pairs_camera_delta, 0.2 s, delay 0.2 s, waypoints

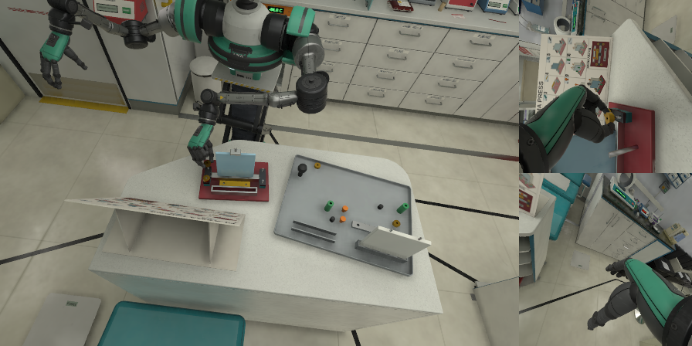R -657 -339 942, -8 54 84, -45 73 -51, 96, tips 15 -12 123, 21 106 124, 4 106 125, -13 107 122, -28 104 102. L -188 -38 961, 30 82 48, 72 -53 46, 10, tips 16 -29 124, 16 -62 126, 7 -45 63, -10 -42 56, -22 -42 51. Base. Camera 868, 8 -55 -83

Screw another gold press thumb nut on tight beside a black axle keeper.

R: position x=+0 y=+0 z=+0 rotation rx=+0.3 ry=-0.3 rz=-0.2 thumb thumb_x=+0 thumb_y=+0 thumb_z=+0 | L: position x=-2 y=+4 z=+4 rotation rx=+0.0 ry=-0.1 rz=+0.1 grip=-10 thumb thumb_x=+1 thumb_y=-10 thumb_z=-3 index index_x=+1 index_y=+11 index_z=-3 middle middle_x=+0 middle_y=+0 middle_z=+0 ring ring_x=+0 ring_y=+0 ring_z=+0 little little_x=+0 little_y=+0 little_z=+0 | base forward=+0 left=+0 turn_left=+0.0
